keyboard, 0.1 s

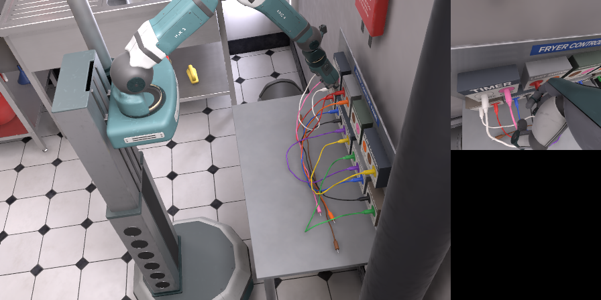R 195 1083 1185, -16 83 54, 68 49 -55, 14, tips 17 26 106, 17 68 108, 6 44 74. Camera 1359, -10 76 64, 99 13 0

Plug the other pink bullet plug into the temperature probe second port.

> a1 r1 k2 q6 l1
